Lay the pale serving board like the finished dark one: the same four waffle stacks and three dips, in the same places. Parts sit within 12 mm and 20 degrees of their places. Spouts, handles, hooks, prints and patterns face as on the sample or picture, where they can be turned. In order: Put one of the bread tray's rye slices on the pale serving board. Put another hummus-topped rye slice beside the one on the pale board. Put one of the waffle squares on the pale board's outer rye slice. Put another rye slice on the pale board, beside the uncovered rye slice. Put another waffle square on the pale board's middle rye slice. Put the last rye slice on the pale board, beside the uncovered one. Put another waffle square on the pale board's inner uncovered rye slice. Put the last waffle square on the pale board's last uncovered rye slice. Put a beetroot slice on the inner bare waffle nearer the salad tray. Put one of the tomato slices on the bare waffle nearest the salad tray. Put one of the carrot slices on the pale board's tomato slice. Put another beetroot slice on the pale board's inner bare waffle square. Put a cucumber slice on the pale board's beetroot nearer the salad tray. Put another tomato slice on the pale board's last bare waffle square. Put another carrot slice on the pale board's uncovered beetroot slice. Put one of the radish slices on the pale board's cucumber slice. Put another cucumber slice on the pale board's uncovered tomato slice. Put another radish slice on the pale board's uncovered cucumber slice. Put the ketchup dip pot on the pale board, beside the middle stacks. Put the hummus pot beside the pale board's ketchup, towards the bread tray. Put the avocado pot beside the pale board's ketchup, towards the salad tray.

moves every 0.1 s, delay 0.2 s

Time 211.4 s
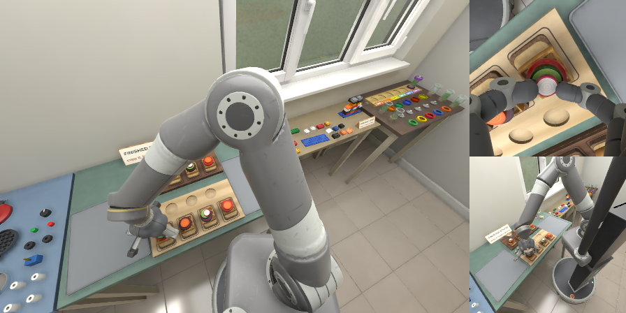C552 R427674296495600502403495525018t500477658i530611668m500519660r470615665e503538303

R500498500t500498499m500503500
R500497500t500496499m500504500r500502499
R500495500t500496500i500504497m500505500r500504497
R501491500i500508494r500506495
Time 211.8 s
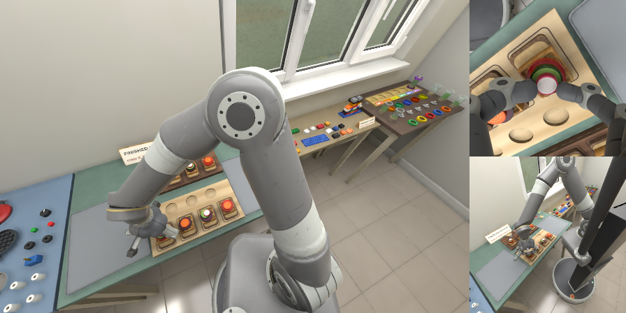C552 R427674296495600502403495525022t500476658i530611668m500521660r470615665e503538303

R501483500t500499500i500506495r500506495
R500477500i500506495
R500480500i500505496r500505496
R500487500i500510492r500504496
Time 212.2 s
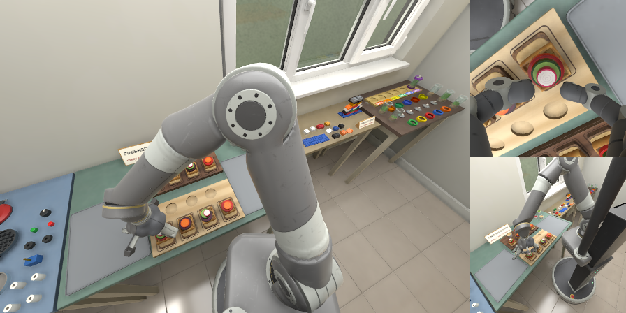C552 R427668295495600502403495525028t500473658i530616664m500524660r470619662e506536301

R500493500r500503497
Ri500505496r500503497
R500500500i500503497r500505496
hold
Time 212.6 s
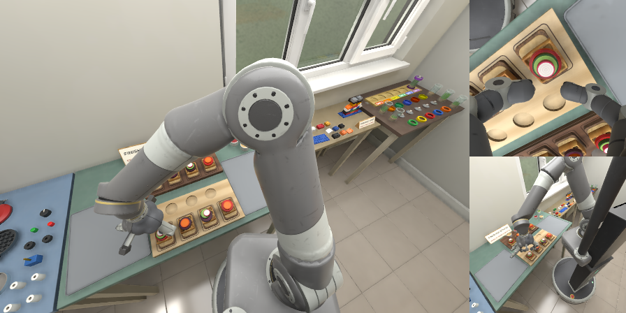C552 R427663295495600502403495525028t500473657i530623658m500525660r470621661e509534299

Rt500500501i500501499
Rt500493508m500508507
Rt500473519m500528517
Rt500452520m500551519
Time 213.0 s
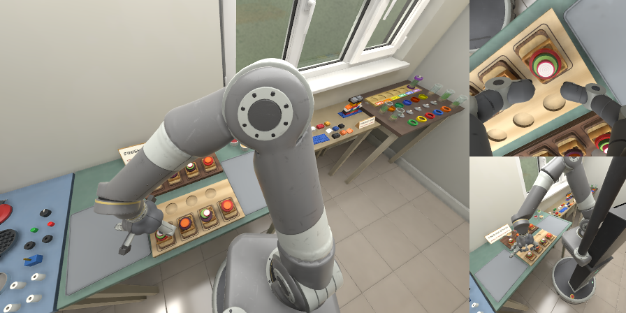C552 R427663295495600502403495525028t500473658i530625657m500525660r470625657e509534299

Rt500443511m500556510r500499501
Rt500460503
Rm500520497
Rt500489497
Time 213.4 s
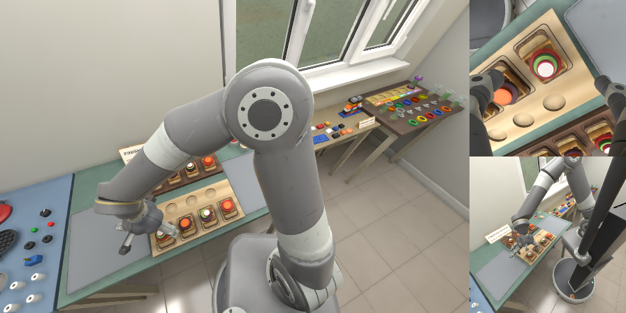C552 R427663295495600502403495525142t500418679i530625657m500583679r470625657e509534299

hold
Rt500500498m500496500
R503500505500499500500t500510499m500488500
R506500511500498500500m500488500
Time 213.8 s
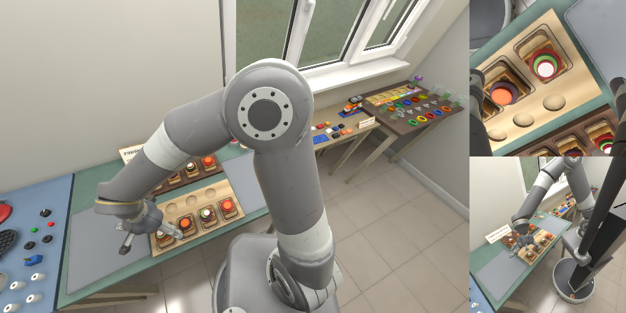C552 R427663295495600502403495525152t500409676i530625657m500590678r470625657e509534299

R511500521500497500500t500511500m500489500
R516500531500496500500t500508500m500489500
R521499539499496500500t500507500m500489500
R525499544499495500500t500506500m500489500
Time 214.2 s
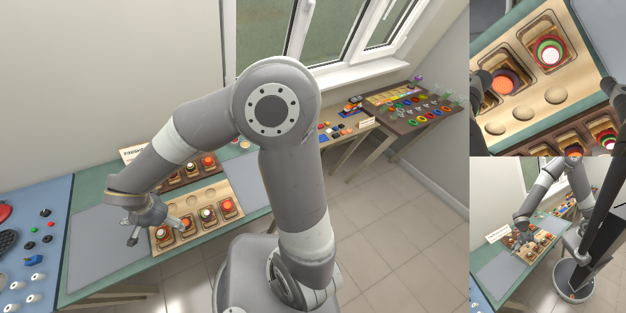C552 R432663304495600502402495521129t500422676i530625657m500574678r470624657e513533301

R526500547500494500500t500506500m500489500
R526501548501494500500t500507500m500488500
R525500548501494500500t500508499m500488500
R525500547500494500500t500508499m500488500e520506516
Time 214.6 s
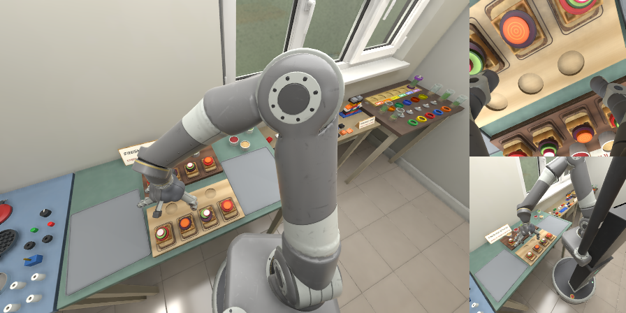C552 R443663324494600500401494512108t500429677i530625657m500560678r470624657e523534306

R526500547500495499500t500509499m500488500e520508517
R526500547500495499500t500509500m500495500
R525500547501494500500t500509500m500495500
R525500547501494500500t500510500m500497500
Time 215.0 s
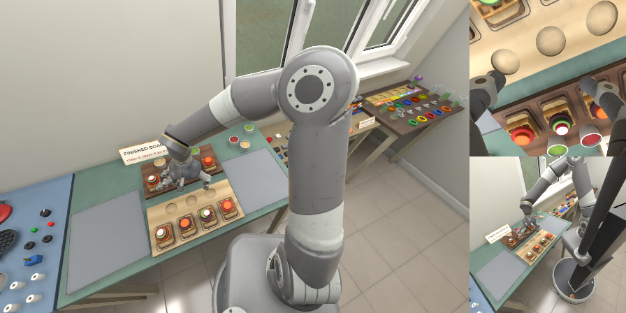C552 R455663345495600499400495503086t500438676i530625657m500547678r470624657e532537313

R526500547500494500500t500510500
R525500547500494500500t500509500
R525500547501495499500t500501500i500499501m500495499
R525500547501495499500t500503500i500495504m500491499r500497503
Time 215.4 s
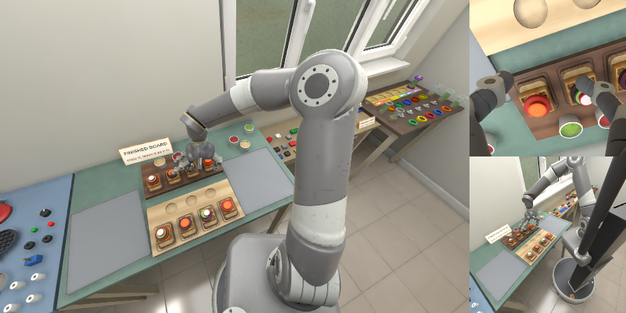C552 R465663363494600499400494495074t500447676i530625657m500545678r470624657e538540318

R525500547501494500500t500501500i500499500m500499500r500500499
R526500547501494500500t500505500i500499501m500498500r500499500
R526500547500494500500t500503500i500503497m500505501r500502498e512519519
R525500547500494500500m500504500e510522520
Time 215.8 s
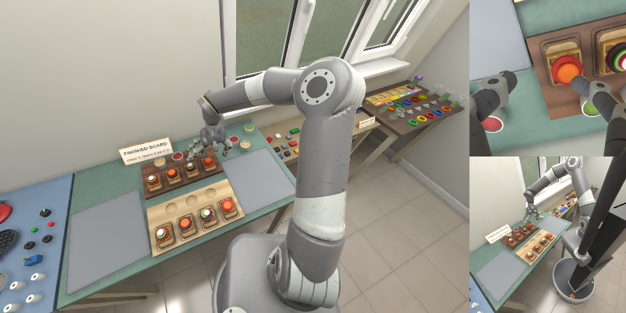C552 R476663384495600499401494486067t500450676i530622659m500540678r470623659e543546325

R525502548501495500500e507522519
R525504547501495500500
R525508546501494499500
R523513544501494499500
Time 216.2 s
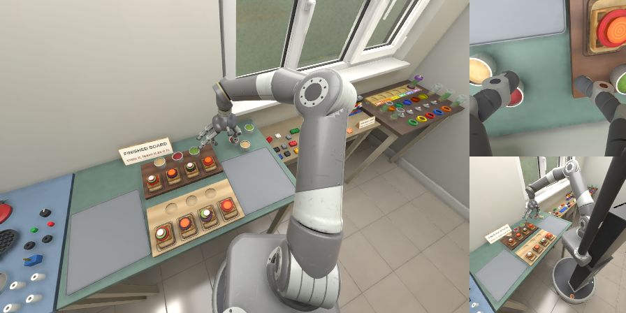C552 R488664405494600498403494477068t500453676i530624657m500544678r470625657e548556333

R519519536501496500500
R514523525501497500500
R507520513
R502514505
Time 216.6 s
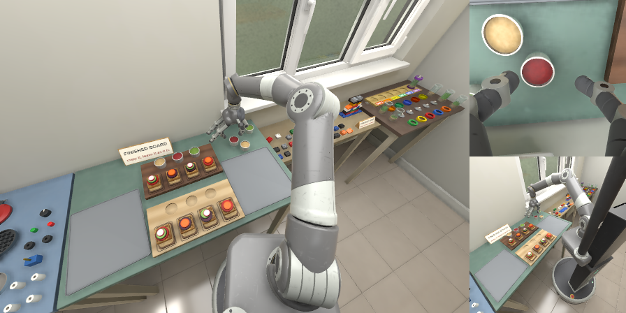C552 R498672423495600498405494469069t500453676i530624657m500544678r470625657e548570343

R500507501
hold
hold
hold
